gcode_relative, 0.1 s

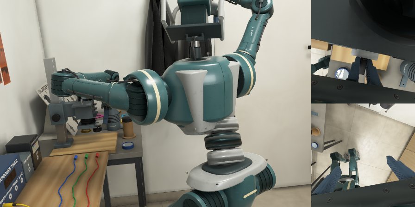R 334 -345 486, 0 0 -100, 0 -100 0, 110. L 488 168 120, 11 20 -97, 86 -50 0, 15. Base. Camera -762 698 562, 81 -53 -27, -56 -82 -7

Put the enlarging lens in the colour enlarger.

T2 G91 G1 X0.2 Y0.2 Z0.3 A-0.2 B0.1 C0.0 S26.5
